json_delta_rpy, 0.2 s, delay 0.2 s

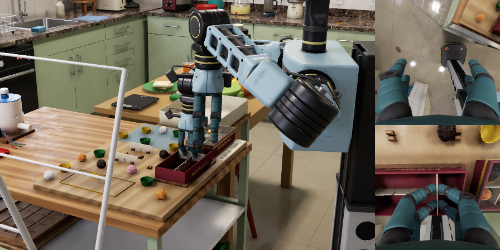R 383 -174 66, -1 0 -100, -35 -94 1, 0, tips 19 -8 131, 19 7 131, -19 7 131, -19 -7 131. L 301 279 313, 0 0 -100, 0 -100 0, 112, tips 19 66 131, 19 -66 131, -19 -66 131, -19 66 131. Base. Camera 223 1393 708, 10 -94 -33, -99 -11 0

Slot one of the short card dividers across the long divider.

{"right": {"position": {"x": -0.1, "y": 0.5, "z": -3.7}}}
